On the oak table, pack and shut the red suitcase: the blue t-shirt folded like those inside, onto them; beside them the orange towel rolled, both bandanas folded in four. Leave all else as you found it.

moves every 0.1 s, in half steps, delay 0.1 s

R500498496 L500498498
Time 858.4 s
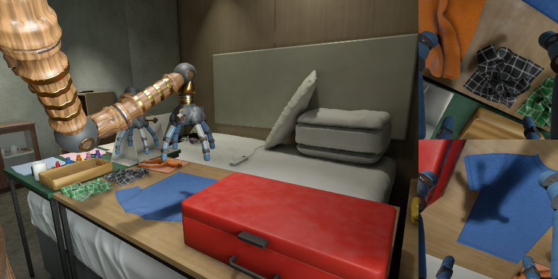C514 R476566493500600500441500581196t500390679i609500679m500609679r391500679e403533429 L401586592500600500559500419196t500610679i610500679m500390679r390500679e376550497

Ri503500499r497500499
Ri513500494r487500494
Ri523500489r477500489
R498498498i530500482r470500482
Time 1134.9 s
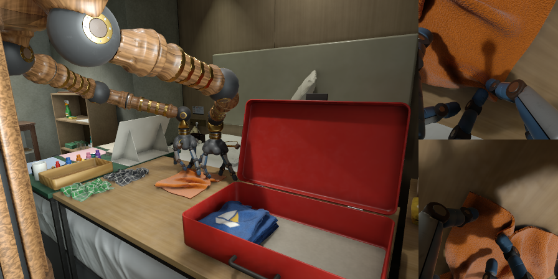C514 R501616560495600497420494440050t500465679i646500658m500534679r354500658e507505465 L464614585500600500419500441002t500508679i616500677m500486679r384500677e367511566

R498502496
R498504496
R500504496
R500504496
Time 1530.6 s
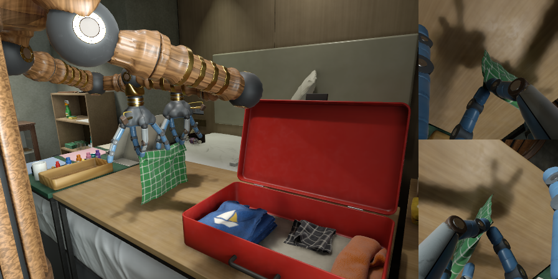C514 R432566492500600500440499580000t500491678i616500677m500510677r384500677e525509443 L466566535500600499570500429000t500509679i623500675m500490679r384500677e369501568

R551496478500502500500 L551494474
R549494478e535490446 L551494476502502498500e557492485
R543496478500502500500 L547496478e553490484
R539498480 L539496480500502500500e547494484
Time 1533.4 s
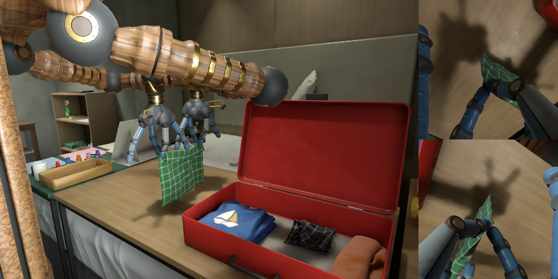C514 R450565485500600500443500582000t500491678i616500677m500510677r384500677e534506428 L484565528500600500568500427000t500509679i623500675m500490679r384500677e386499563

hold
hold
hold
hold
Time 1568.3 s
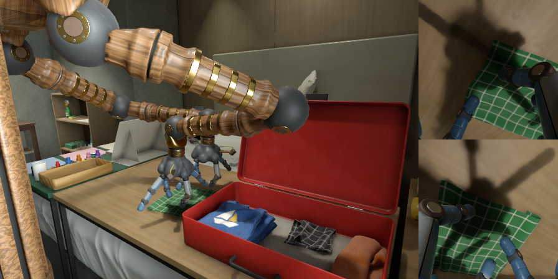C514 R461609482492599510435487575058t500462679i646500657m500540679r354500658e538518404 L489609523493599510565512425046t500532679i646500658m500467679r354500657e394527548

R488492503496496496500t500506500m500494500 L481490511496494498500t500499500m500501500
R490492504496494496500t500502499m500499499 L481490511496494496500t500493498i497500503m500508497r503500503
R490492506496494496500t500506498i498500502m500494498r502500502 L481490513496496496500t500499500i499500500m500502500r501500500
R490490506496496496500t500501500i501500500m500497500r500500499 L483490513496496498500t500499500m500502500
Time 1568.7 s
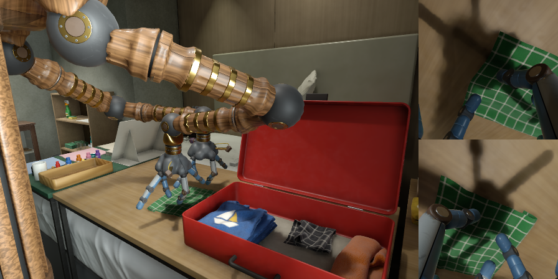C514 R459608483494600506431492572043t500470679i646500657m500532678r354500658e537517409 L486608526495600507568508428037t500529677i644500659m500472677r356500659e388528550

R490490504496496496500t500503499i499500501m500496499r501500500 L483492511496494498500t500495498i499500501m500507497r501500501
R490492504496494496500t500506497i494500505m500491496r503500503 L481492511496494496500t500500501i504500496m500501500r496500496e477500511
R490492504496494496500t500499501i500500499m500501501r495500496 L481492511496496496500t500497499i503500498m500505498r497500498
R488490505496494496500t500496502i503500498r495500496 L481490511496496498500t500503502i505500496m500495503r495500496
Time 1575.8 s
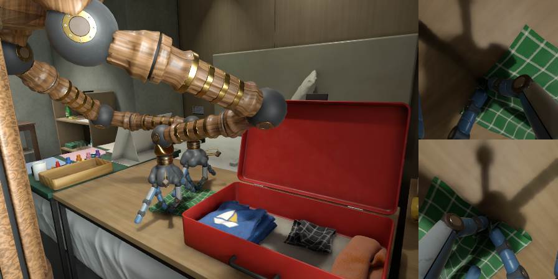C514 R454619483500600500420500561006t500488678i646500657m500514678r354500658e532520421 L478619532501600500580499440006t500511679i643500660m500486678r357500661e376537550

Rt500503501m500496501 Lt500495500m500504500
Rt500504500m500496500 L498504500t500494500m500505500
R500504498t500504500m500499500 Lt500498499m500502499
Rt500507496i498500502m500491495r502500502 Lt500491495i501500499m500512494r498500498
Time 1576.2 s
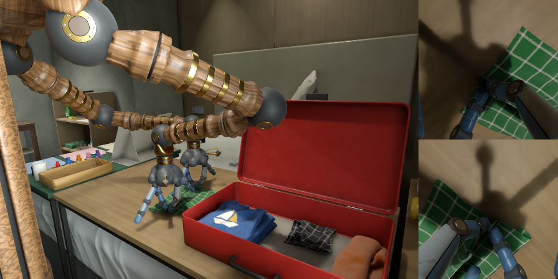C514 R454619483500600500420500561000t500491680i646500657m500511680r354500658e532520421 L479619532501600500580499440000t500508681i643500660m499488680r357500661e376537550

Rt500512493i494500505m500482490r506500505 L498506500t500485491i497500502m501521488r502500502
R498504498t500516490i492500506m500476485r507500506 L498504498t500481489i493500505m501525485r506500505
Ri492500506r508500506 Li493500506r508500506
Ri492500506r508500506 Li496500503r508500506
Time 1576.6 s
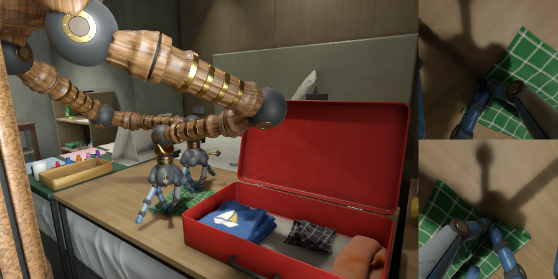C514 R454619483500600500420500561000t500492679i639500663m500510679r360500663e532520421 L479619532501600500580499440000t500508680i634500668m499489680r361500664e376537550

Ri492500506r508500506 Li498500501r506500504
Ri492500505r508500505 L498504500i497500502r506500504
Ri492500505r508500505 Li496500502r506500504
Ri492500505r508500505 Li495500503r506500504
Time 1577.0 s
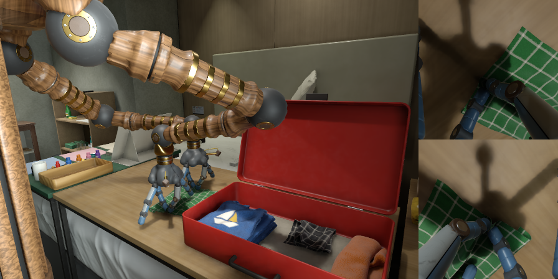C514 R454619483500600500420500561000t500492679i629500670m500510679r370500670e532520421 L479619532500600500580499440000t500508681i630500670m499489680r370500670e376537550

Ri492500505r508500505 Li496500503
Ri493500504r507500504 Li495500503r502500501
Rr504500502 Li498500501
Li501500499
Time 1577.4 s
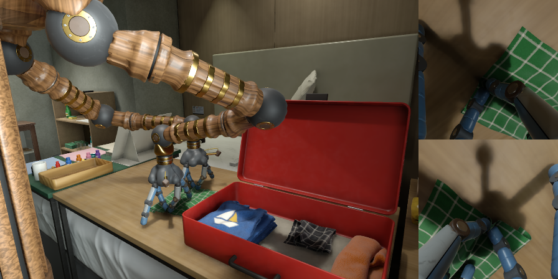C514 R454619483500600500420500561000t500492679i620500675m500510679r379500675e532520421 L479619532500600500580499440000t500508681i624500674m499489680r375500674e376537550

Ri498500501r502500500 Li500500499r502500501
Li498500501
Rr503500501 Li496500502r502500501
Rr503500501 Li495500502r502500501
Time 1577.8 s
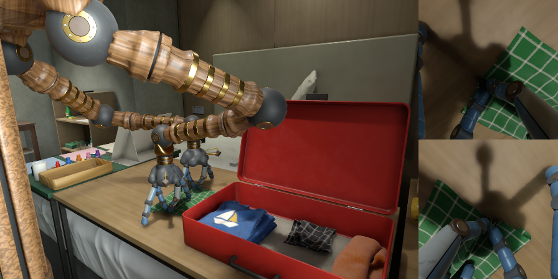C514 R454619483500600500420500561000t500492679i618500676m500510679r382500676e532520421 L479619532500600500580499440000t500508681i623500674m499489680r377500674e376537550

hold
Li497500501r502500501
Li497500501
hold
Lr501500500
hold
Lr502500500
Lr503500501
R498502498 L498502500r504500502
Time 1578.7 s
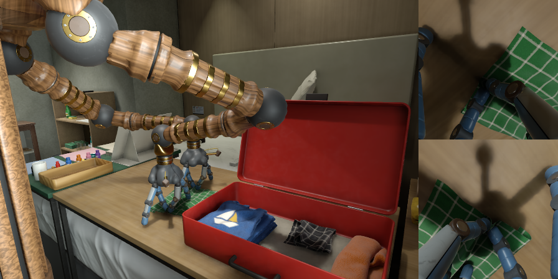C514 R454619483500600500420500561000t500492679i618500676m500510679r385500677e532520421 L479619532500600500580499440000t500508681i616500677m499489680r382500676e376537550

R498496498 L498496500
R500488498 L498488500
R500480500 L498478498
R498472500 L498472498
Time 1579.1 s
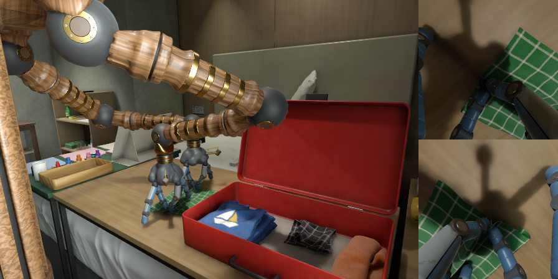C514 R454617483500600500420500561000t500492680i618500676m500510679r385500677e532519421 L478617532500600500580500440000t500508681i616500677m499489680r385500677e376537550

R498468498 L498468498
R498466498 L498466498502502502500
R498466498 L498466498e510480510
R498466500 L500466498e508480510
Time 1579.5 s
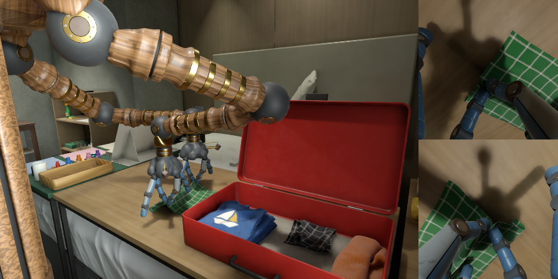C514 R454609483500600500420500561000t500492680i618500676m500510679r385500677e534516421 L478609532500600501579501439000t500508681i616500677m499489680r385500677e376534552

R498466500500502500500 L500466500500502500500e508482508
R496466500500504500500 L500466498500504500500
R494468500500506500500 L500466496500506500500
R492466500500506500500 L502466494500506500500
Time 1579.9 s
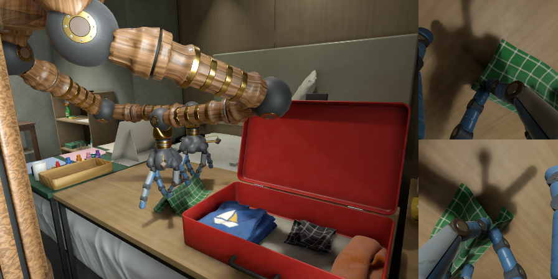C514 R453602483500600500422499563000t500492680i618500676m500510679r385500677e535513421 L479602532500600501578500437000t500508681i616500677m499489680r385500677e377530554

R492466500500506498500 L504466494500506500500
R492468502500506498500 L504466494500506502500
R492468504500506500500e501484512 L504466494500506502500
R492468502498506500500 L504466496500506500500e512478507
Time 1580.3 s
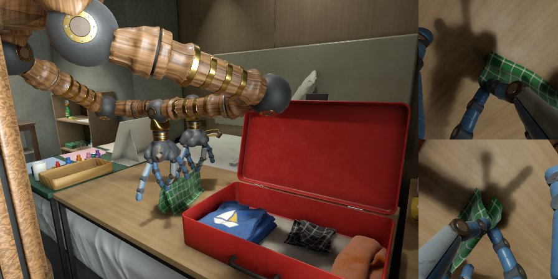C514 R452595483500600500425500566000t500492680i618500676m500510679r385500677e535510423 L480595531499600501575501434000t500508681i616500677m499489680r385500677e379527555

R490466502498506500500 L504466496500508500500e512478507
R490466502500508500500 L504466494498508500500e510480506
R492468504500508500500 L504468492498508500500
R494468504500508500500 L506466494500508500500
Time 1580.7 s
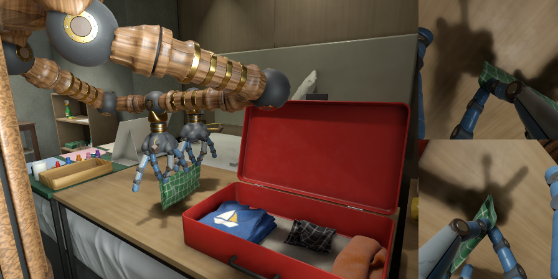C514 R450588484500600500429500571000t500492680i618500676m500510679r385500677e535508425 L481588530500600500571500429000t500508681i616500677m499489680r385500677e381523557

R494466504500508500500 L506466494500508500500
R492468504500508500500 L504468494500508500500
R490472504500508500500 L504472494500506500500
R492478502500506500500 L502476496500506500500
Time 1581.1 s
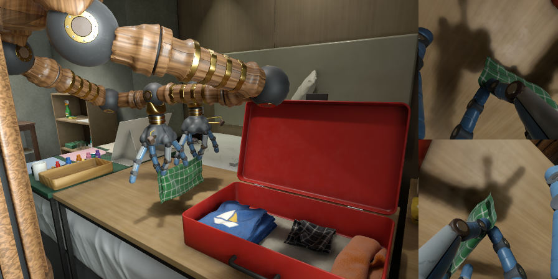C514 R449581485500600500434500575000t500492680i618500676m500510679r385500677e534506427 L483581529500600500566500425000t500508680i616500677m499489680r385500677e383519557

R496484502 L502482496
R496490500500502500500 L500490496500502500500
hold
hold
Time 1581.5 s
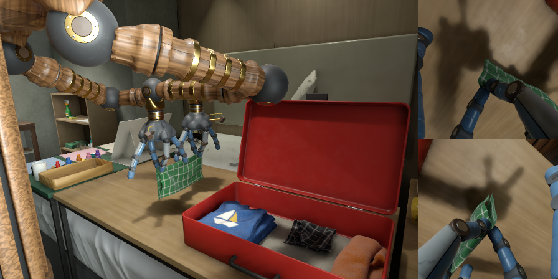C514 R448578486500600500435500576000t500492680i618500676m500510679r385500677e534505428 L483579529500600500565500424000t500508680i616500677m499489680r385500677e384518557

hold
hold
hold
hold
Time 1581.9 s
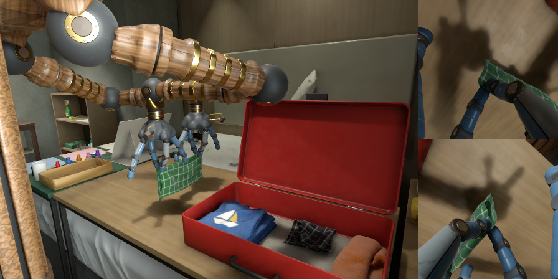C514 R448579486500600500435500576000t500492680i618500676m500510679r385500677e534505428 L483579529500600500565500424000t500508680i616500677m499489680r385500677e384518557

hold
hold
hold
hold
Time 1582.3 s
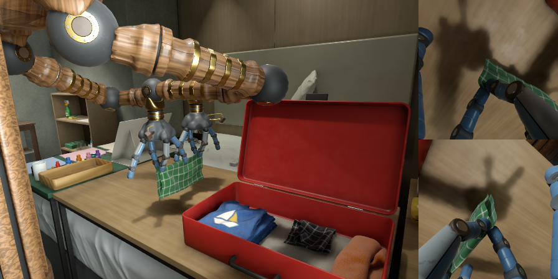C514 R448579486500600500435500576000t500492680i618500676m500510679r385500677e534505428 L483579529500600500565500424000t500508680i616500677m499489680r385500677e384518557

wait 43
R498502500 L498502500
R496506500 L496506500
R492512500 L494512500e498498502
R490516500 L490516502e494502502
R488520501 L488518503
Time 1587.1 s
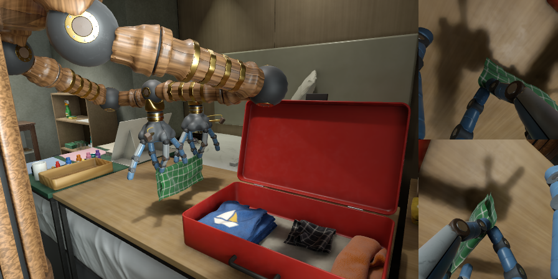C514 R447581486500600500435500576000t500492680i618500676m500510679r385500677e533507429 L483581529499600500565501424000t500508680i616500677m499489680r385500677e383519558

R486520503 L486520503
R484520505 L484520503
R484520505 L484518505
R482518505 L482516507
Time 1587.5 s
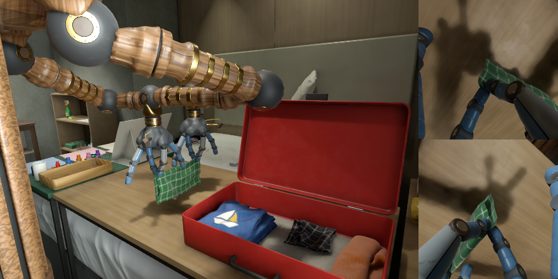C514 R445585487500600500435500576000t500492680i618500676m500510679r385500677e531510431 L480586530500600500565500424000t500508680i616500677m499489680r385500677e379522558

R480514507 L480514507
R478512507 L478512507
R478510507 L478510507
R478508509 L478508509e480502505
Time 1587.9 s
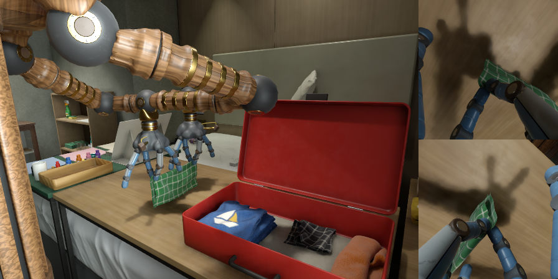C514 R440589489500600500435500576000t500492680i618500676m500510679r385500677e528513435 L475589532500600500565500424000t500508680i616500677m499489680r385500677e374524558

R475506511 L477506511e480498507
R477506513 L477504513
R477506513e485504521 L477504513
R477504513e487500521 L477504513
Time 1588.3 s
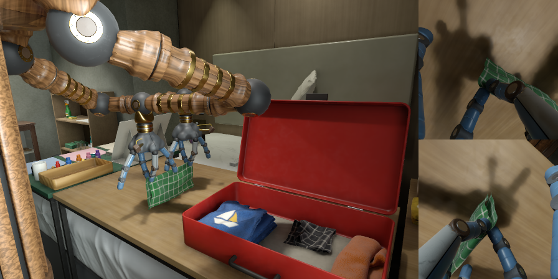C514 R435591492500600500435500576000t500492680i618500676m500510679r385500677e524514440 L471591535500600500565500424000t500508680i616500677m499489680r385500677e369524559

R479502513 L477504513
R479502513 L479502513
R479502513 L479502515
R479504515 L479502515
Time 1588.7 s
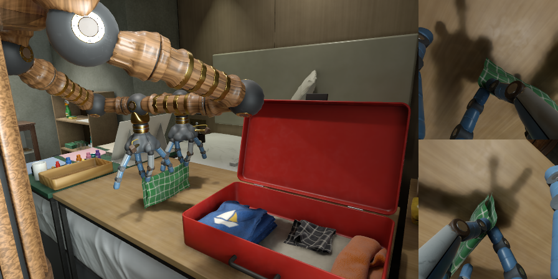C514 R431592495500600500435500576000t500492680i618500676m500510679r385500677e521515445 L466592538500600500565500424000t500508680i616500677m499489680r385500677e363525560

R479504515 L479502515
R477502513 L479502513
R479502513 L479504513e482496505
R479504515 L479504513
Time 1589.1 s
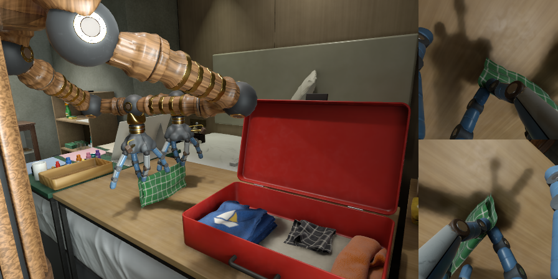C514 R426592499500600500435500576000t500492680i618500676m500510679r385500677e516516450 L461593542500600500565500424000t500508680i616500677m499489680r385500677e358526561

R479504515 L479502513
R481502511 L481502513
R486502509 L485502511
R488502507 L490502508
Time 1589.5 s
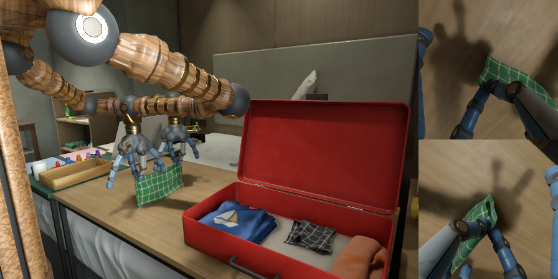C514 R422593502500600500435500576000t500492680i618500676m500510679r385500677e513518453 L457594545500600500565500424000t500508680i616500677m499489680r385500677e354526561

R492500504 L492500504
hold
R500498498
hold
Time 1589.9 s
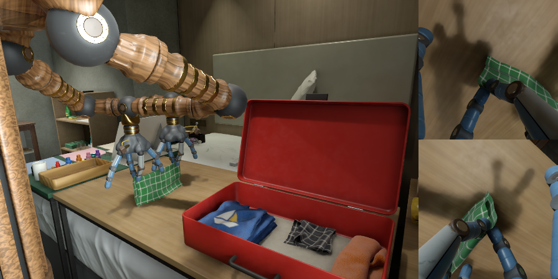C514 R421594503500600500435500576000t500492680i618500676m500510679r385500677e512518454 L456594547500600500565500424000t500508680i616500677m499489680r385500677e353526561

L500498498
hold
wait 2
L502498496
hold
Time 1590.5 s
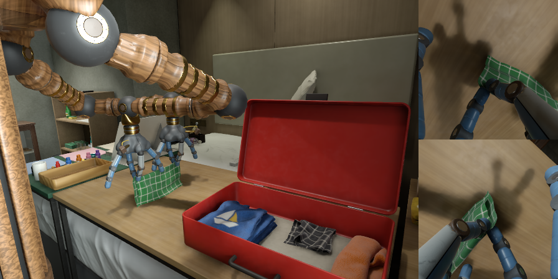C514 R421594503500600500435500576000t500492680i618500676m500510679r385500677e512518454 L456594547500600500565500424000t500508680i616500677m499489680r385500677e353526561

hold
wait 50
R498500500 L496498500
R494500502e498494506 L494500502
R490502504 L490502506
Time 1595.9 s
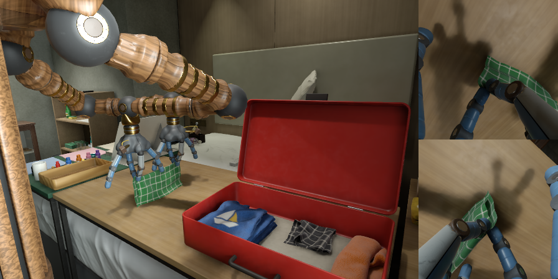C514 R420594504500600500435500576000t500492680i618500676m500510679r385500677e511517455 L455594547500600500565500424000t500508680i616500677m499489680r385500677e352526561

R488502507 L486502507m501525484
R483504511 L484502509
R481504511 L481504511e482496503
R481506511 L481506513
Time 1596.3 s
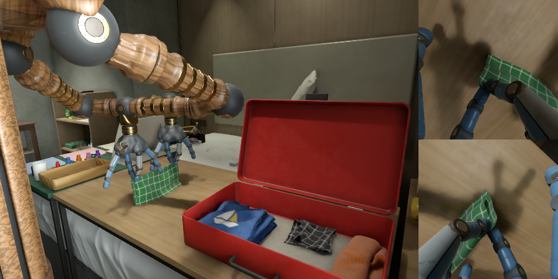C514 R417595506500600500435500576000t500492680i618500676m500510679r385500677e508518458 L452595549500600500565500424000t500508680i616500677m499489680r385500677e348526561

R481506511 L481504513
R483506511 L481504511
R481506511 L483506511
R481508511 L483508511
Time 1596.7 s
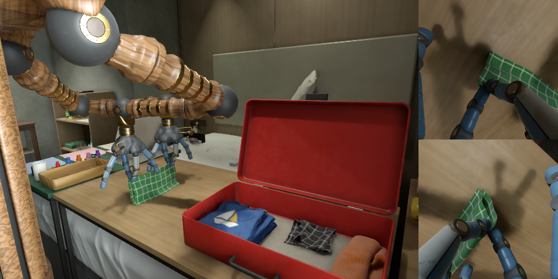C514 R413596509500600500435500576000t500492680i618500676m500510679r385500677e504519461 L448596552500600500565500424000t500508680i616500677m499489680r385500677e344526561

R483508511 L481508513
R483508511 L481508511
R483508511 L483508511e484498501
R483508511 L483508511e484496501
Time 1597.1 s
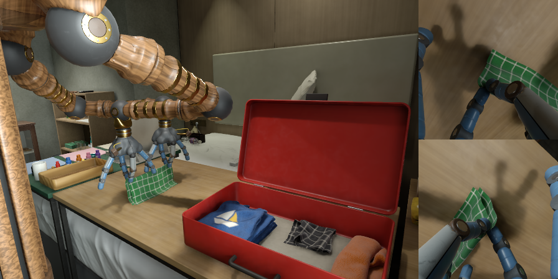C514 R409599512500600500435500576000t500492680i618500676m500510679r385500677e500520464 L444599556500600500565500424000t500508680i616500677m499489680r385500677e340527561

R483510511 L483508511
R483510511 L483510511
R484512509e485500511 L483512511
R486512509 L486512509
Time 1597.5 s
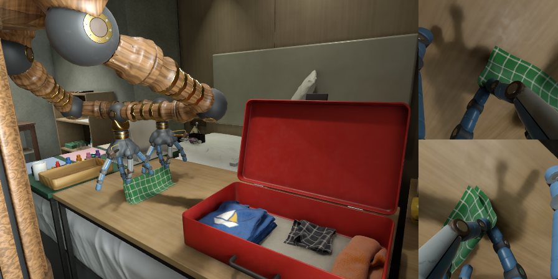C514 R406601516500600500435500576000t500492680i618500676m500510679r385500677e496521466 L440601559500600500565500424000t500508680i616500677m499489680r385500677e336527561

R486512509 L486512509
R486512509 L486512509
R488510507 L488510507
R492508504 L492506504
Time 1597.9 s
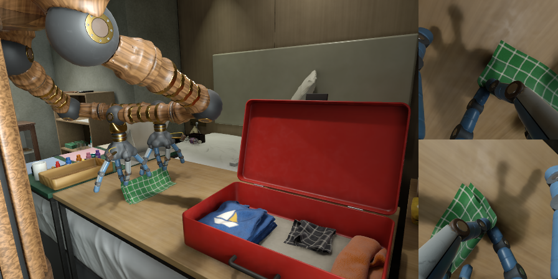C514 R402604518500600500435500576000t500492680i618500676m500510679r385500677e492522468 L437604561500600500565500424000t500508680i616500677m499489680r385500677e333529560

R494504502 L496504502
hold
hold
hold
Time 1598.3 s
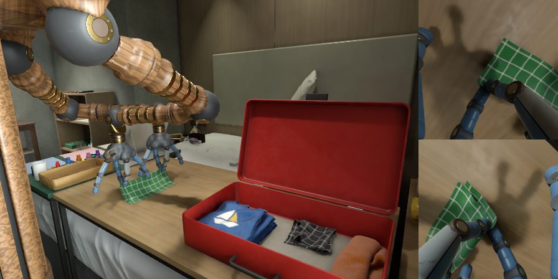C514 R401605519500600500435500576000t500492680i618500676m500510679r385500677e491522469 L436605562500600500565500424000t500508680i616500677m499489680r385500677e333529559

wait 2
R498502500498500500500 L496500500498500498500
R496504502496500498500 L494502502498500496500
R492508504496500494500 L492506506496500494500
R488510507494500492500 L490510508494500492500e474506493
